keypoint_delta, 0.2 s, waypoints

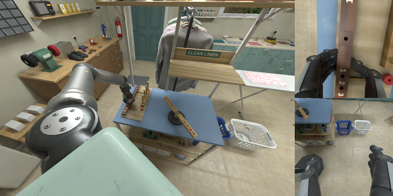R 597 433 -274, 22 73 64, 97 -11 -21, 126, tips 0 -75 145, 23 74 147, 0 74 147, -23 74 147. L -177 735 667, 4 98 20, 97 1 -24, 28, tips 0 23 144, 23 -22 147, 0 -22 146, -23 -22 147. Base. Head 42 46. Camera 1614, 0 72 70, 100 0 0

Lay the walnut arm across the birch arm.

R500500500500500500500500499 L500483501487500503515500496t500470485i500517494m500518494r500518493 B500500500 E500500
